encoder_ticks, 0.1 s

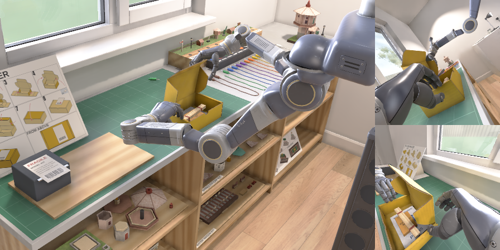R joints 19 53 -10 48 64 -82 -32, 640 -162 903, -14 57 -81, 85 49 20, 52, tips 15 14 124, 21 80 125, 4 80 125, -12 80 121, -27 83 109. L joints 14 44 -7 30 89 -95 -107, 561 78 824, 6 -75 -66, -3 66 -75, 17, tips 15 -31 124, 21 -62 125, 4 -64 126, -13 -63 121, -28 -65 109. Torso joints 547. Base. Camera -250 1116 1572, 51 -70 -50, -78 -62 6
2268,2647,1932,2591,2774,1117,1682,52,15,14,124,21,80,125,4,80,125,-12,80,121,-27,83,109,2204,2554,1972,2388,3057,967,830,17,15,-31,124,21,-62,125,4,-64,126,-13,-63,121,-28,-65,109,547,0,0,2048

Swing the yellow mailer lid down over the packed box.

2271,2612,1898,2721,2698,1131,1770,63,15,5,124,21,89,125,4,89,125,-12,89,121,-27,91,108,2201,2555,1968,2374,3046,977,825,2,15,-31,124,21,-54,123,4,-49,120,-13,-63,121,-28,-65,109,547,0,0,2048
